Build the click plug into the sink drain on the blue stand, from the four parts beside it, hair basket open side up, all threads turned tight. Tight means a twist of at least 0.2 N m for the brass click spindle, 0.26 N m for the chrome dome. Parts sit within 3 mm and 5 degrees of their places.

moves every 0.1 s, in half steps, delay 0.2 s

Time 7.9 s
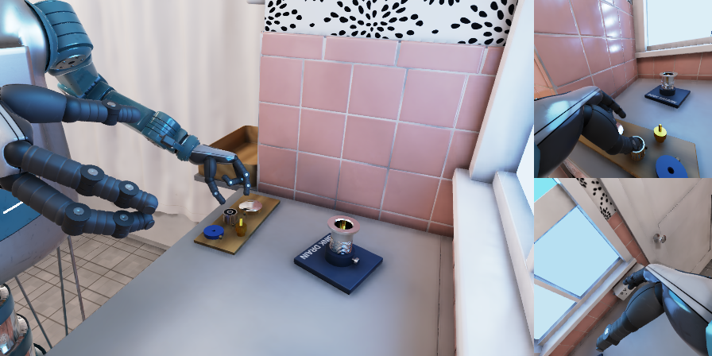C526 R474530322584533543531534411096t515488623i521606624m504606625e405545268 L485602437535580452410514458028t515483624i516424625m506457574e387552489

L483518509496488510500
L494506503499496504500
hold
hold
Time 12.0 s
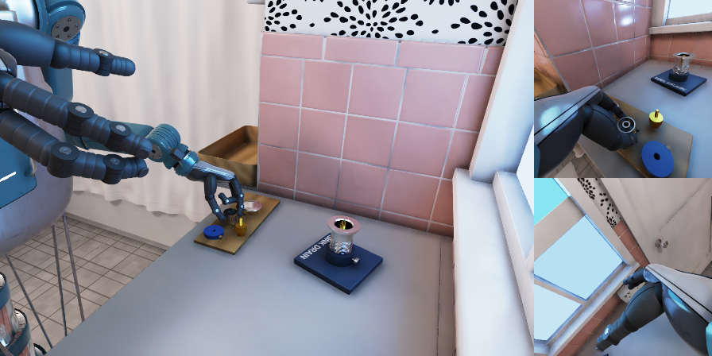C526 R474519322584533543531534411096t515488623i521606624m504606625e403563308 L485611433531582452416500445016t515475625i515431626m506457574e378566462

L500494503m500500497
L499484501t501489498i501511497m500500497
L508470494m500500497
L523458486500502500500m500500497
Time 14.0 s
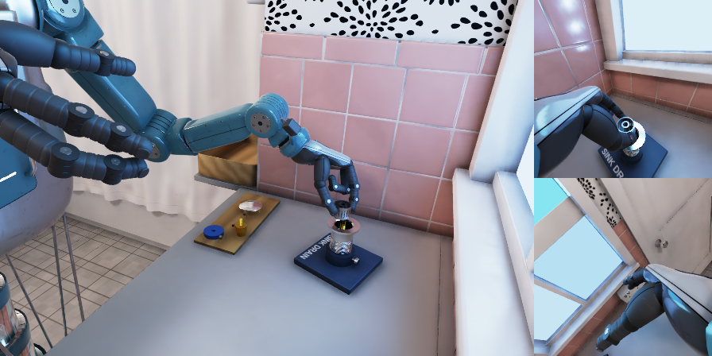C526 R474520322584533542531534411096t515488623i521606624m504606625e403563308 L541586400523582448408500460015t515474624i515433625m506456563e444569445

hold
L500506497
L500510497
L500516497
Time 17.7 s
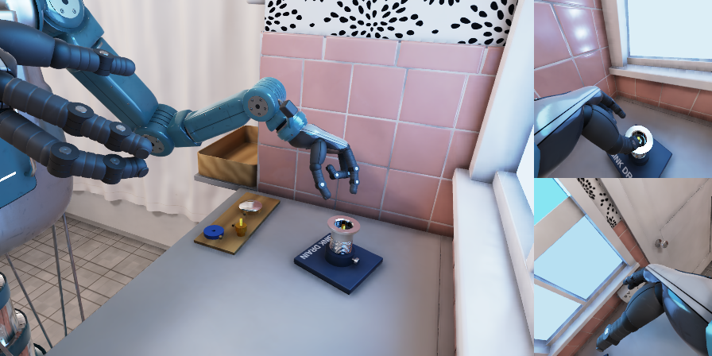C526 R474519322584533543531534411096t515488623i521606624m504606625e403563308 L539579404523582448408500460028t515483624i515423626m506457574e444568450

Lt500523497i506483498m501442538
Lt500515497i505489497m502456517
Lm502475502
Lm500489499
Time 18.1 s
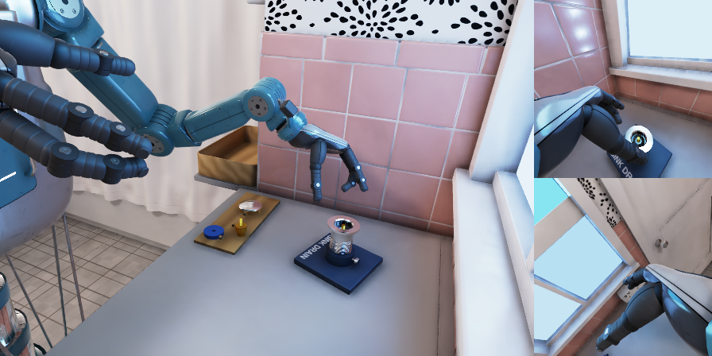C526 R474519322584533543531534411096t515488623i521606624m504606625e403563308 L539579404523582448408500460081t515506625i521399626m505421623e444568450

Li501498500m500493500
hold
hold
hold
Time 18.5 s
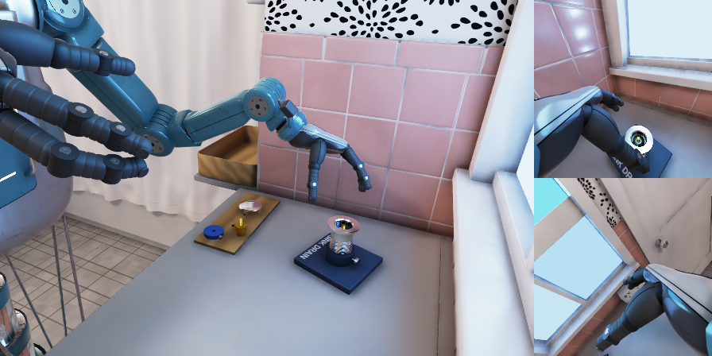C526 R474519322584533543531534411096t515488623i521606624m504606625e403563308 L539579404523582448408500460096t515512623i524394624m506395625e444568450

L478498507506500503500t500489502i500509502m500506500
L453498516514502505500t500483502i500512501m500511500
L429500524523504508500t500484502i500512501m500512500
L416506529526506510500t500488500i500510500m500512500
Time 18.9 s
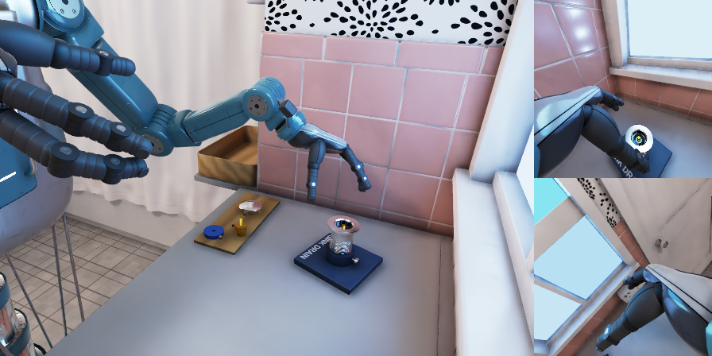C526 R474520322584533543531534411096t515488623i521606624m504606625e403563308 L538579405522583449408500460096t515511623i524396625m506395625e443568451

L412514528527506512500t500490500i500511500m500512500
L413524529530506511500t500490500i500510500m500512500
L415538528532506513500t500489500i500510500m500512500e463494540
L418548525533506514500t500490500i500511500m500512500
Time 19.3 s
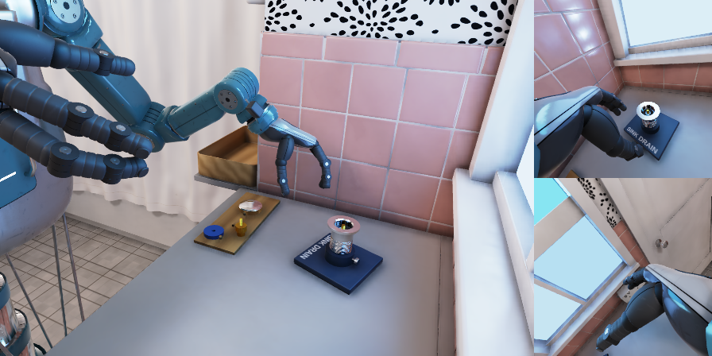C526 R474519322584533543531534411096t515488623i521606624m504606625e403563308 L521581411516592464407501463067t515493625i524412626m506411625e436568458

L420552525532506513500t500491500i500511500m500511500
L423552524530506511500t500500499i500502499m500502499
L433546523526506510500t501495499i500504499m500504499
L447536516519504509500t500497500i500503500m500502500
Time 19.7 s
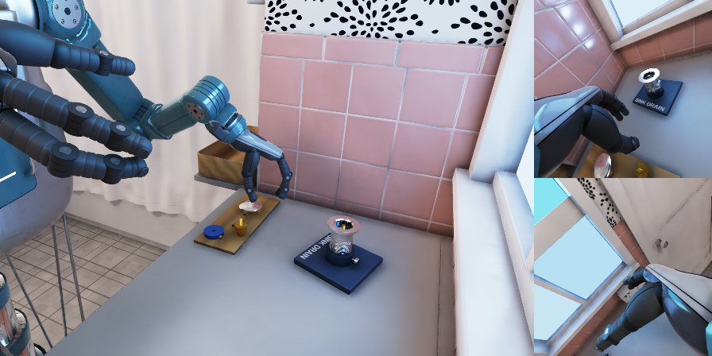C526 R474519322584533543531534411096t515488623i521606624m504606625e403563308 L503590417506599485406501467041t515481625i524425626m506425626e428567466

L471520508512502505500t500498500i500503500m500502500
L490508502t500495499i499504499m500503499
L500502500t500499500i500501500m500501500
hold
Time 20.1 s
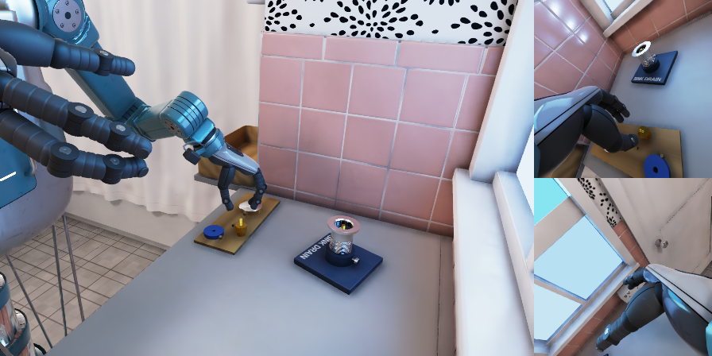C526 R474519322584533543531534411096t515488623i521606624m504606625e403563308 L492598421501600500405501470034t515477624i524429625m506428625e421567469

Lt500502501
L500510497
L501528493
L502540489
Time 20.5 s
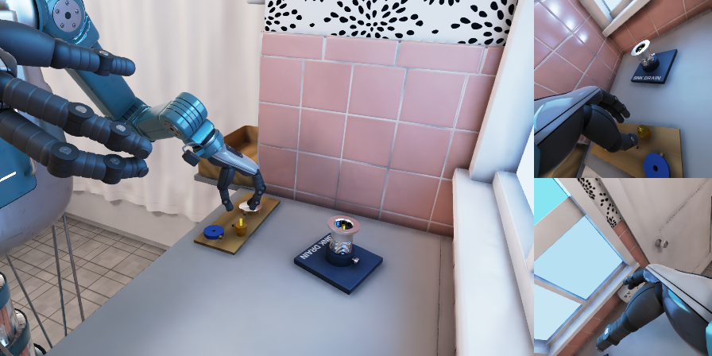C526 R474519322584533543531534411096t515488623i521606624m504606625e403563308 L491598421500600500405501470033t515477624i524430625m506429625e422567469

L501542490e495506493
L501538493e494504497
L500534497
L500524500
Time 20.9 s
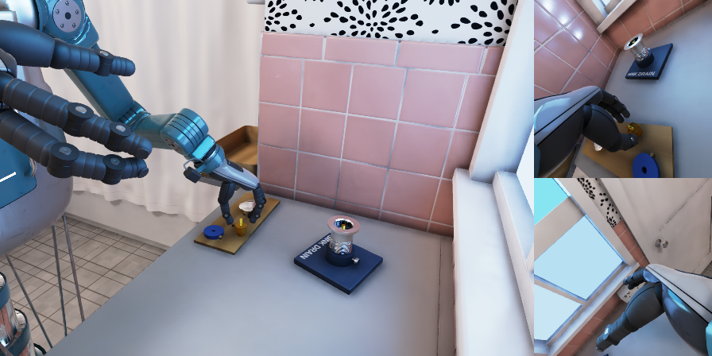C526 R474520322584533543531534411096t515488623i521606624m504606625e403563308 L492606419500600500405500470033t515477625i524430625m506429625e420569467

hold
L500502500
L500500500
hold
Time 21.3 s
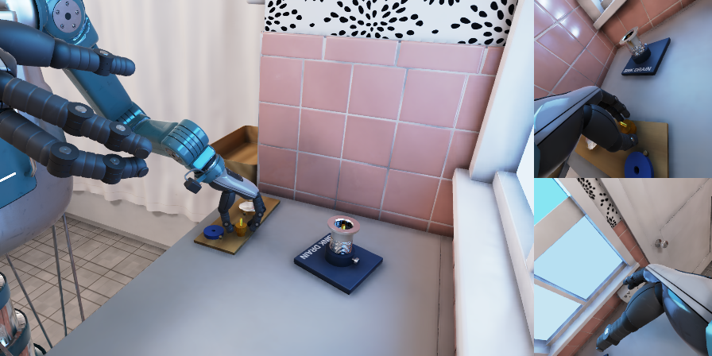C526 R474519322584533543531534411096t515488623i521606624m504606625e403563308 L492610419500600500405500470033t515477625i524430625m506429625e419569467

Lt500496500i500503500m500502500
Lt500494500i500505500m500504500
Lt500494500i500505500m500504500
Lt500494500i500505500m500504500
Lt500495500i500505500m500504500
Lt500495500i500505500m500504500
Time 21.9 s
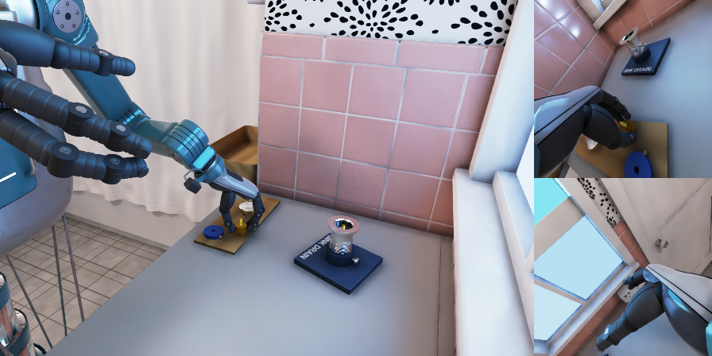C526 R474519322584533543531534411096t515488623i521606624m504606625e403563308 L492610419500600500405500470023t515472625i524434625m506433625e419569467

Lt500498499i500501500m501500500
Lt500492498i499503499m500502499
Lt501486496i499505498m500505498
Lt502483494i498508497m499507497
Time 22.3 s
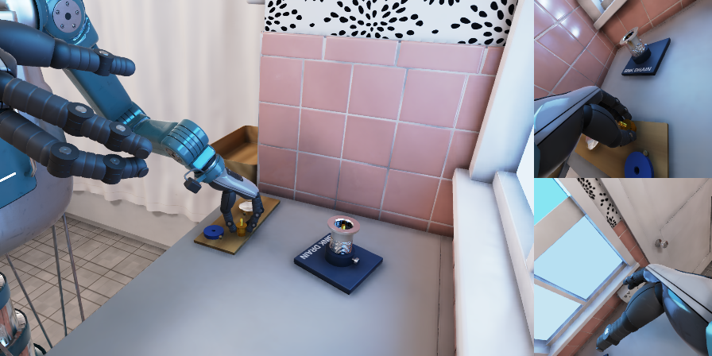C526 R474519322584533543531534411096t515488623i521606624m504606625e403563308 L492610419500600500405500470020t515471625i524437626m507435625e419569467

L500498500t502484495
L500490500t502484495i498509497m500508497
L501480499m500508497
L508466497500494500500
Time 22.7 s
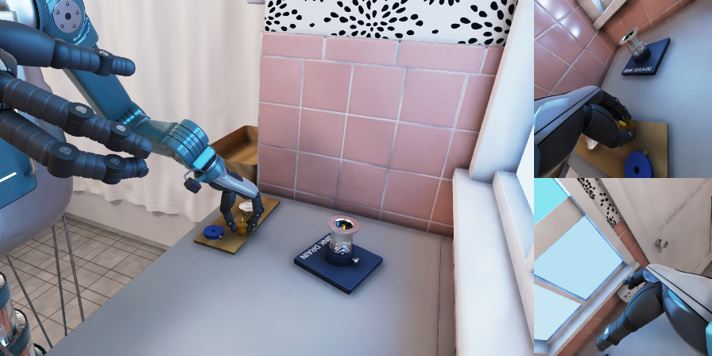C526 R474519322584533543531534411096t515488623i521606624m504606625e403563308 L492610419500600500405500470017t515468624i524437625m506435625e419569467

L521456492500486500500
L545452481500472500500
L567450472501458501500
L579450467501450501500
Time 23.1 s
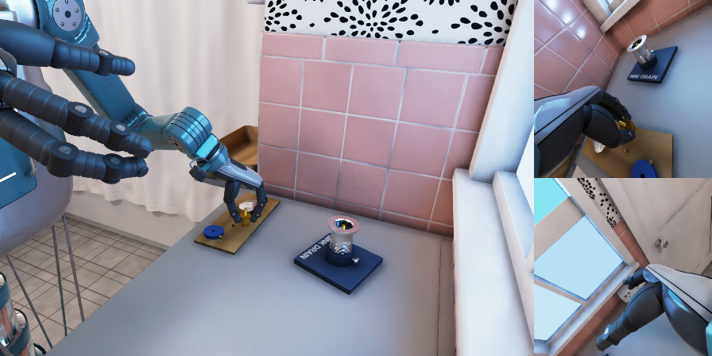C526 R474519322584533543531534411096t515488623i521606624m504606625e403563308 L495602418501600500407501463017t515468624i524437625m506435625e422570464

L582450464500448500500e598490394
L581450466499446499500e589478392
L579452467499446499500e570474368
L579462464500452500500e561464374
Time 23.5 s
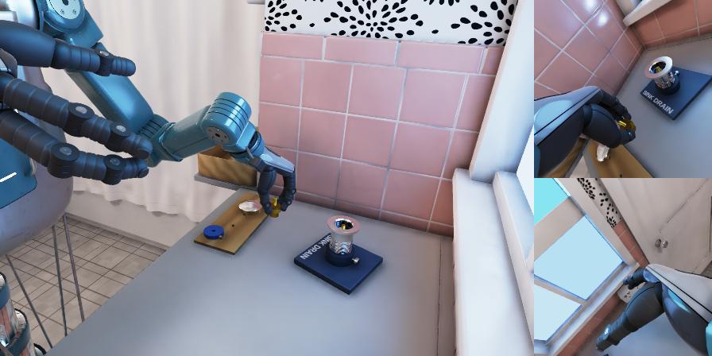C526 R474519322584533542531534411096t515488623i521606624m504606625e403563308 L511592411500600500426500432017t515468624i524437625m506435625e441571444

L578476463501460499500
L583490465501466499500
L585500467501472499500
L571504470500480497500
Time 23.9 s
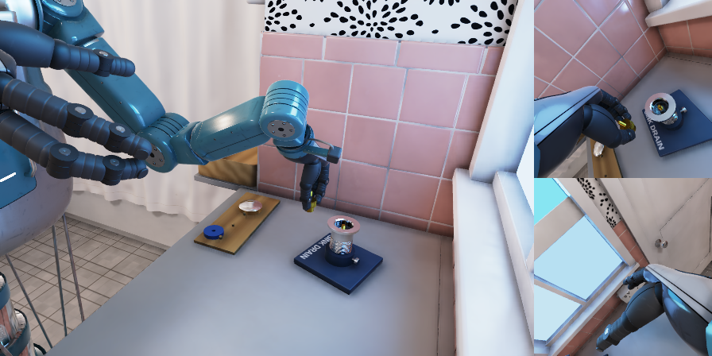C526 R474520322584533542531534411096t515488623i521606624m504606625e403563308 L528585404500600500453500412017t515468624i524437625m506435625e456563419

L553506478500486497500
L528506490
L510504498499498499500
L501502501
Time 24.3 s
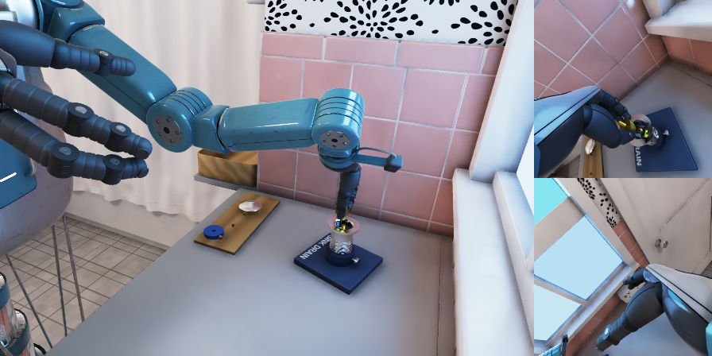C526 R474519322584533542531534411096t515488623i521606624m504606625e403563308 L541586398499600500466500406017t515468624i524437625m506435625e467548407

hold
hold
L500506500
L500510500
L499512499
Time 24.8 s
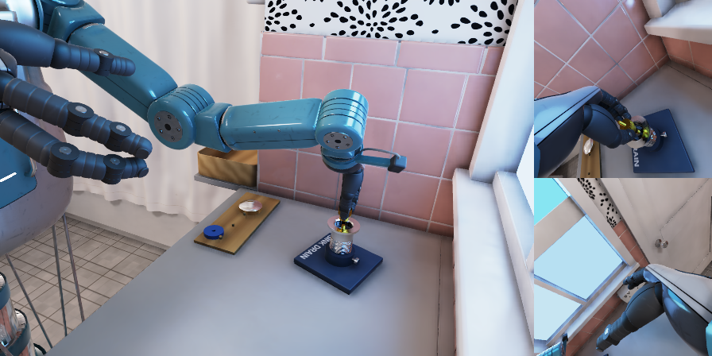C526 R474519322584533543531534411096t515488623i521606624m504606625e403563308 L542586398500600500466500406017t515468624i524437625m506435625e467546406

L501514499
L500514500
L500512500
L500508500
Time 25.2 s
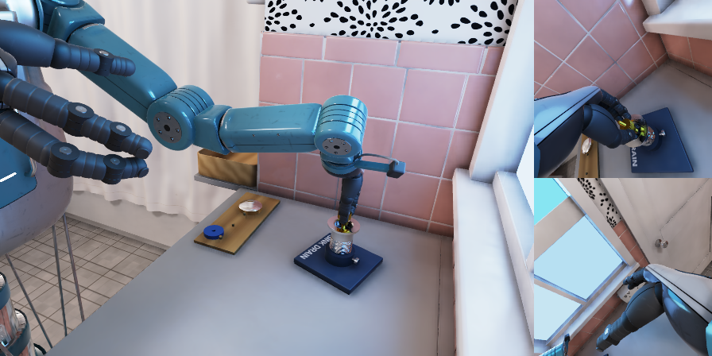C526 R474519322584533543531534411096t515488623i521606624m504606625e403563308 L542589398500600500466500406017t515468624i524437625m506435625e467547406

L500504500
hold
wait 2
L499500501500502500500
L499500501500510500500
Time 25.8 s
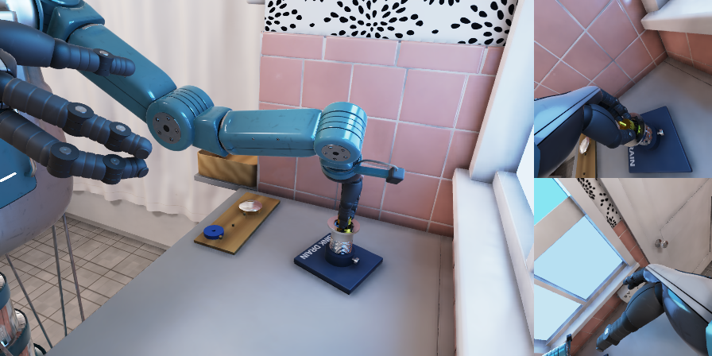C526 R474519322584533543531534411096t515488623i521606624m504606625e403563308 L542591398500600500466500406017t515469624i524437625m506436625e467547406

L501500501500544500500
L500500503500582500500
L499500501500604500500e463566591
L499502501500612500500
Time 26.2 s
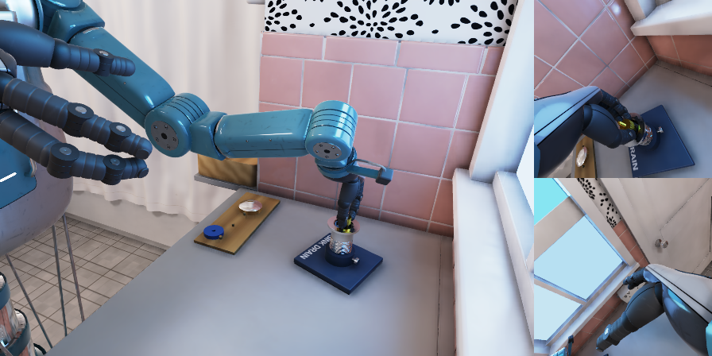C526 R474519322584533543531534412096t515488623i521606624m504606625e403563308 L542591398500600500447500415017t515469624i523437625m506436625e465551409

L499502501500614500500
L500500503500614500500
L500502503500616500500
L500502503499616501500
